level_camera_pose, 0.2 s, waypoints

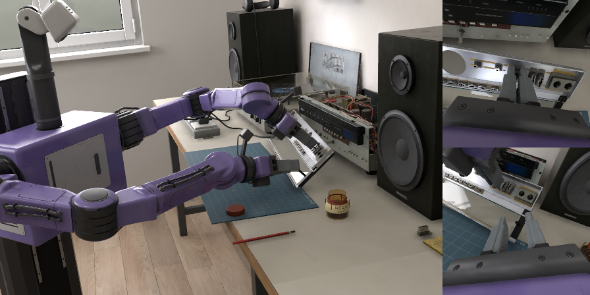R 143 478 1297, 87 19 46, 49 -41 -77, 32. L 219 457 1410, 72 69 4, 7 -2 -100, 9. Camera 551, -2 30 95, 100 8 0
R536620574587519546549459423032 L555614602572569504507498400009

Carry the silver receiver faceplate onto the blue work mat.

R540622576587518546549459423032 L555614602572569504508497400000
